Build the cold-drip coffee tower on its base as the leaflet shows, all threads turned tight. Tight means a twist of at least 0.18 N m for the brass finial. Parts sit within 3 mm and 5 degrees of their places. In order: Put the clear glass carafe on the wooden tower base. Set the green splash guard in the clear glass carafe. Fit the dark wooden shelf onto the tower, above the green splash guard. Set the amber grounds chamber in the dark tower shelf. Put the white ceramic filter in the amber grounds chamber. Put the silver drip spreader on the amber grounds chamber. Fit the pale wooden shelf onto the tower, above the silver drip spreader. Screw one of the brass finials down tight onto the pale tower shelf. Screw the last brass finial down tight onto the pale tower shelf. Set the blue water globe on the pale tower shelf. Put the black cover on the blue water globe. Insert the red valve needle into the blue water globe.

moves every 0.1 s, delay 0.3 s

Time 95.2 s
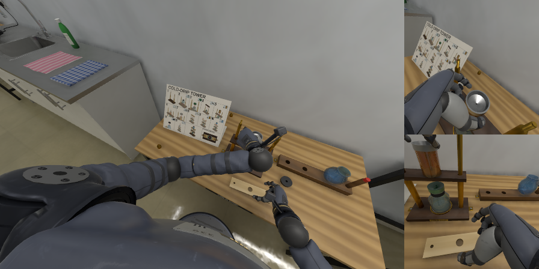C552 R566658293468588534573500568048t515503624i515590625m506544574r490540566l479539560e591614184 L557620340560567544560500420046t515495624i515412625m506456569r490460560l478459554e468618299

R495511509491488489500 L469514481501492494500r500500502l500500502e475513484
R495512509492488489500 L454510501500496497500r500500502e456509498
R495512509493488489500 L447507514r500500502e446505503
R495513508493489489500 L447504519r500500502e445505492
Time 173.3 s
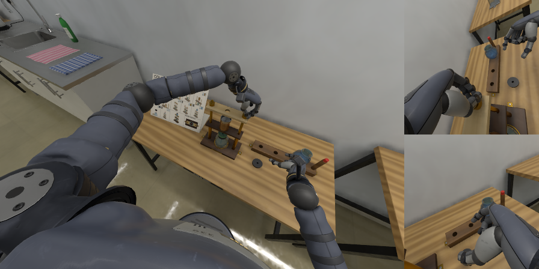C552 R586634321476564573595500531046t515505624i515588626m506544574r490540566l478539560e585623200 L550607361501600501400502492000t531451618i523443624m506443624r490457556l478458551e449567338

hold
L498499500t492487493
L496500501t492490495i499508496m499510494r500500501l500501501
L495500501500499501500t490505502i500499499m500500498r500502504
L494500502t488521506i501489501m500489501r500503508l501503505
L495500502t488527507i501487502m501487502r500502505l501502508
Lt487532507m501487502r500500503
L494503505500500501500t485534506m500494501r500500502
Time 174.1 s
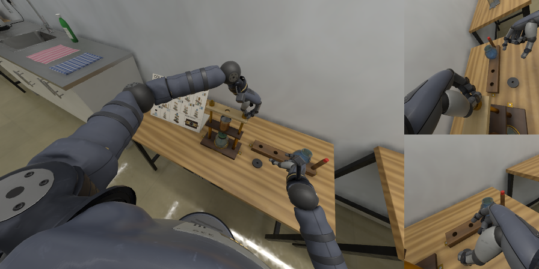C552 R586634321476564573595500531046t515505624i515588626m506544574r490540566l478539560e585623200 L549607361501600502400501492000t530451618i523443624m505442624r490458557l478459551e448567338

Lt483526502m500499500
Lt493505500r500500502
Lt500493500r500500502
L500499498t504488500i500505500m500505500
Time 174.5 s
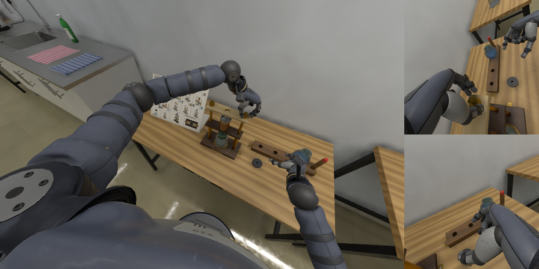C552 R586633321476564573595500531046t515505624i515588626m506544574r490540566l478539560e585623201 L549606362501600502400501492034t519478625i524430625m507428626r490459563l478461559e449566339

Lt504491500m500506500
Lt502493500i500506500
Lt501494500i499506500m500506500
Lt500495500i499506500m500506500
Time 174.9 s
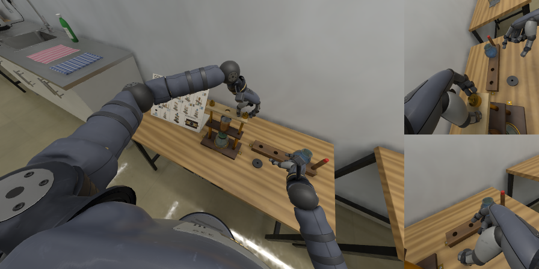C552 R586634321476564573595500531046t515505624i515588626m506544574r490540566l478539560e585623201 L548607361500600501400501492035t513480625i524431626m506430626r490460565l478461559e448567339

Lt500494500i499501500m500506500
L499500500500501500500t500498499i500503499m500502499
L499500500500506500500t501485495i499508497m500507496r500500499l501500499
L499500500500512500500t503474491i498515495m499513494r500500497l501500497
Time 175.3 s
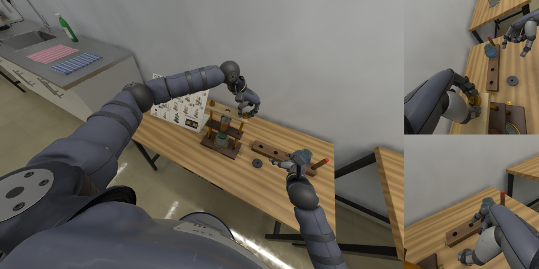C552 R586634321476564573595500531046t515505624i515588626m506544574r490540566l478539560e585623200 L549607361501600501400501492021t515473625i524436626m506437626r490460566l478461559e448567338

L499500500500516500500t504467486i497519493m499517492
L500499499500516500500i497519493r500500497
L500499499500516500500t502467486i497520492r500500497l501500498
L500499499500516500500m500516492l501499498
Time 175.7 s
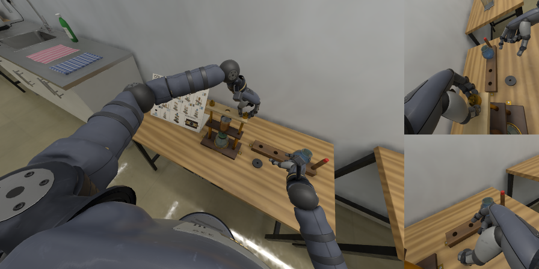C552 R586634321476564573595500531046t515505624i515588626m506544574r490540566l478539560e585623200 L549607361501600501400501501018t516471624i524437626m506438625r490460564l479461558e449567338

L499499498500516500500t499468486r500500497l500500498
L500499497500515500500t497468486i495520492r500499497l500500498
L499499497500510500500
Lt493468486r500499498l500499498
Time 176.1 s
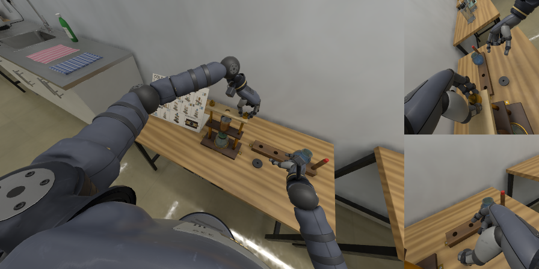C552 R586634321476564573595500531046t515505624i515588626m506544574r490540566l478539560e585623200 L549607362501600501403501524015t520469624i526438626m506439625r490460561l479461555e454568338

hold
L499499496499501501500
Lt491468486m499514493r500499499l500499499
hold
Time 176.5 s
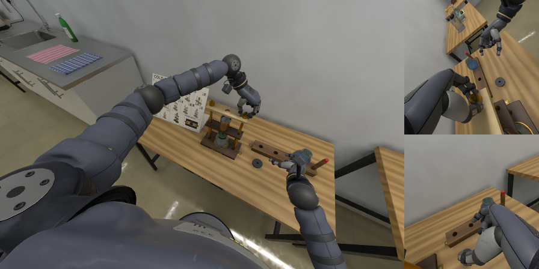C552 R586634321476564573595500531046t515505624i515588626m506544574r490540566l478539560e585623200 L549607362502600502407501537015t523469624i525437626m506441625r490459558l479460553e457568337

L499499499500500500500
Lt491468486r500499499l500499499
L500499500
Lt490469486m501514492
